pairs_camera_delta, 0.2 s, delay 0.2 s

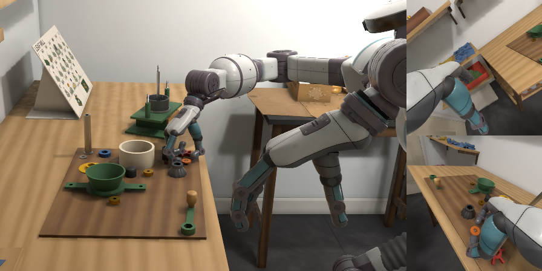R -51 79 1555, 14 98 13, -80 19 -57, 21, tips 24 29 133, 25 87 135, 8 54 93. L 126 115 747, -5 93 37, 100 3 5, 119, tips 21 13 152, 30 -130 154, 6 -130 154. Base. Camera 665, 5 -93 -37

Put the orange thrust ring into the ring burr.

R: position x=+0 y=+8 z=+3 rotation rx=+0.2 ry=+0.0 rz=+0.1 thumb thumb_x=+0 thumb_y=+1 thumb_z=+0 index index_x=+0 index_y=-1 index_z=+0 middle middle_x=+0 middle_y=+0 middle_z=+0 | L: position x=+0 y=+0 z=+0 | base forward=+0 left=+0 turn_left=+0.0
